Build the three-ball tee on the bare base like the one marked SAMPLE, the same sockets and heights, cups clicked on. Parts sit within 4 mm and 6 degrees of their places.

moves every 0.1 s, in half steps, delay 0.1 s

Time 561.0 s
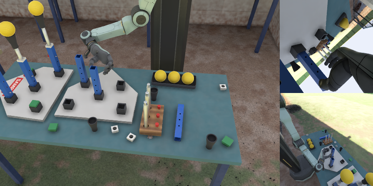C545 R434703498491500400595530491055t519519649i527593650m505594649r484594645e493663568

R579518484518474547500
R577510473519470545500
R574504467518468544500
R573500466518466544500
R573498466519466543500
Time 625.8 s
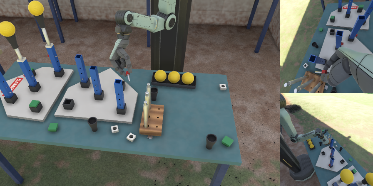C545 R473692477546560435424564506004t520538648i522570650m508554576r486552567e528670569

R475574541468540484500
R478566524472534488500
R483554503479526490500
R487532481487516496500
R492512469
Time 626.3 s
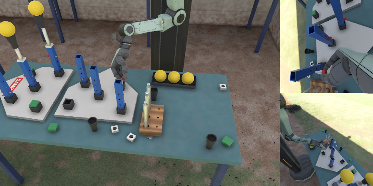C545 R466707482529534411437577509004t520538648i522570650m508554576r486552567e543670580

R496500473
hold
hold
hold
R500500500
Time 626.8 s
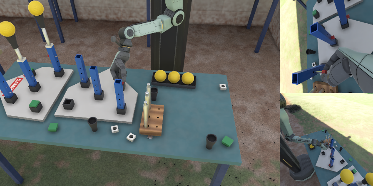C545 R466708478528534410436576509004t520538648i522570650m508554576r486552567e541670580

R500502497497502500500
R502502493494502500500
R500500492497502500500
R500500492
R499500493
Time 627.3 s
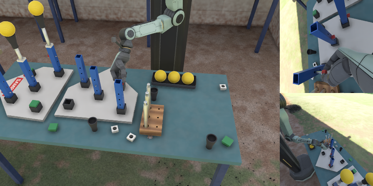C545 R466708476527532409436577508004t520538648i522570650m508554576r486552567e541670580

R499500493
R499498493
R500500492
R499500490
R497500489
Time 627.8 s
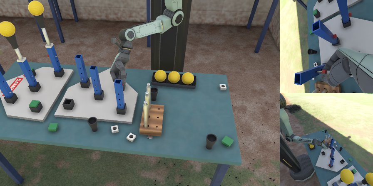C545 R465708474527532409436577508004t520538648i522570650m508554576r486552567e540670579

R497500489
R499500490
R499500490
R500500489
R500498489
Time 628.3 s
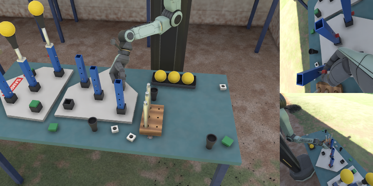C545 R465708471527532409436577508004t520538648i522570650m508554576r486552567e538670578

R497498489
R497500489
R499500490
R499500490
R499500490
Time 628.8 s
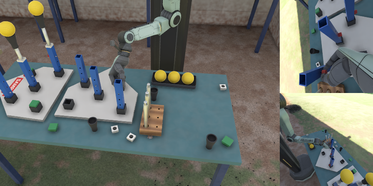C545 R464708468527532409436577508004t520538648i522570650m508554576r486552567e536670577

hold
hold
hold
Rt501507498i501493498
Rt500501500i500499500
Rt500499500i500501500
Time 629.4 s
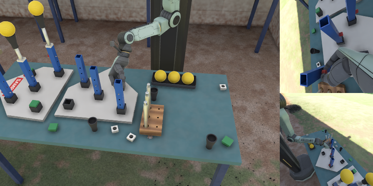C545 R464708467527532409436577508004t520538648i522570650m508554576r486552567e535670576

hold
Rt500499500i500501500
Rt500499500
Rt500496500i499504500
Rt500494500i499508500m500500502r500498505
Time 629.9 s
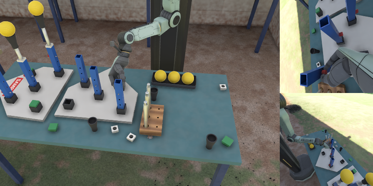C545 R464708467527532409436577508008t520536648i522572650m508554576r486552567e535670576

Rt500496500m500499509r500499506
Rt500499500m500499506r500499506
Ri499501500m500497506r500499507
Rm500498505
Rr500499505
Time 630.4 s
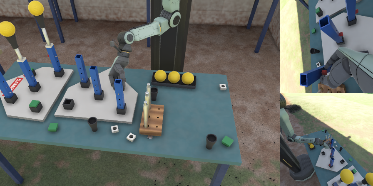C545 R464708467527532409436577508014t520532648i520580650m508551584r486549576e535670576

hold
Rm499501502
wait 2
R501500510m500501502
R504500521
R505498526m500501501
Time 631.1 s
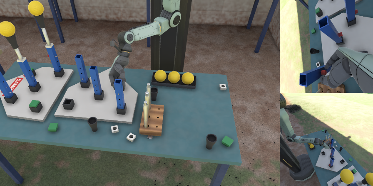C545 R465708468527532409436577508014t520532648i520580650m508551589r486549580e536670576

R508494523
R514486514
R518482507
R517484500
R513486493
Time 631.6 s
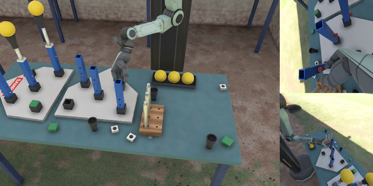C545 R468705473526532409436577509015t520532648i520580650m508552589r486549580e540670580

R506490489
R500496489
R499500490
R500500492
R500500494
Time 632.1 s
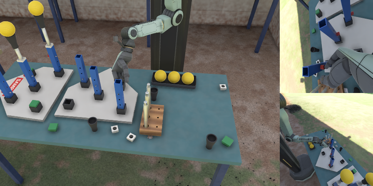C545 R469703470527532409436577508015t520532648i520580650m508552589r486549580e539670580

hold
hold
R503500523
R505498542499498501500
R504486538501490507500
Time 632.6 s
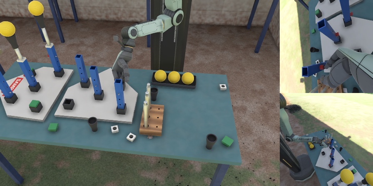C545 R469703473527532409436576508015t520532648i520580650m508552589r486549580e540670580

R501470521505480517500
R501454501507472527500
R503444489507466533500
R507440482507464535500
R510440482507464535500
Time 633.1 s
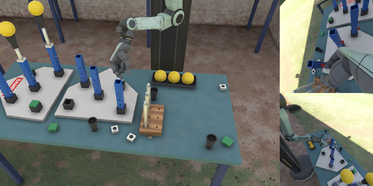C545 R471692476539544419420560495015t520532648i520580650m508552589r486549580e541670580

R510440482505464534500
R510444482505468531500
R509454483504472527500
R507462487503476523500
R506470492503482517500
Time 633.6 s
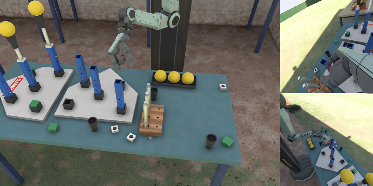C545 R474679472545561435411535472015t520532648i520580650m508552589r486549580e534671575

R506480494503488511500
R504490496500494506500
R501498499
hold
hold
B498500498
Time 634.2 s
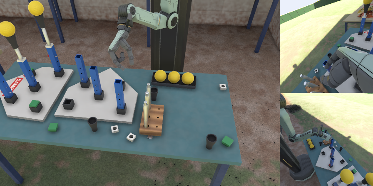C545 R475675471545565439411529465015t520532648i520580650m508552589r486549580e532671573

B491500493
B480500485
B470501477
R500494508 B461501470
B454501466
